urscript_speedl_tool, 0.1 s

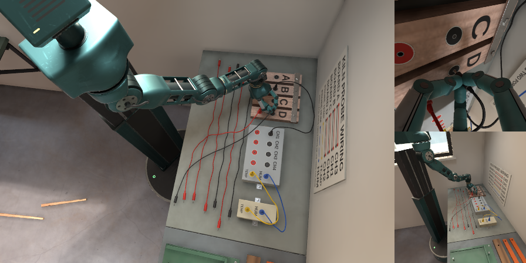R 179 1185 525, 47 73 -50, 51 -69 -51, 3, tips 0 -5 150, 10 6 151, -11 6 151. Base. Camera 1247, -13 93 34, 99 14 0

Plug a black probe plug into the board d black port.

speedl(in_tool([0.000, 0.000, 0.000, 0.00, 0.00, 0.00]), a=5)
rq_move(214)
set_thumb([0.000, 0.000, 0.000])
set_index([0.000, 0.000, 0.000])
set_middle([0.000, 0.000, 0.000])
set_base([0.000, 0.000, 0.00])
